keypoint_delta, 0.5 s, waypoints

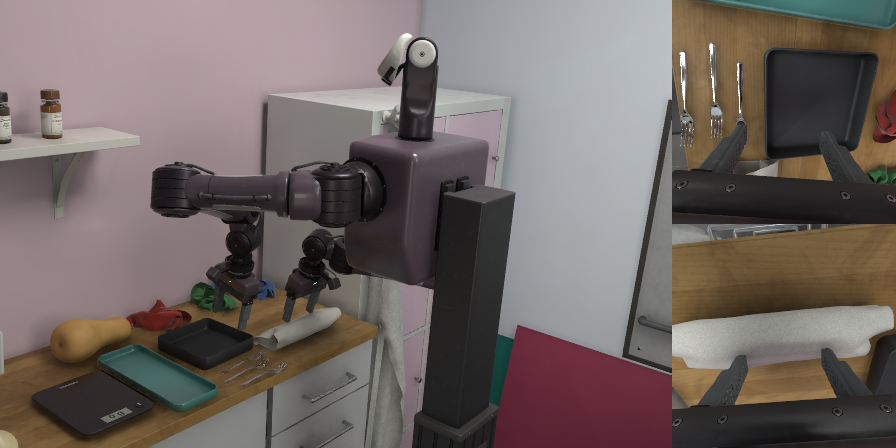R -54 759 1793, -20 96 17, -64 0 -77, 80. L -215 715 1644, -16 98 14, -75 -21 63, 79. Base. Camera 1708, 2 27 96, 100 -6 0

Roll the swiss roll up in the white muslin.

R514501488500501500500501500 L500500500 B500500500
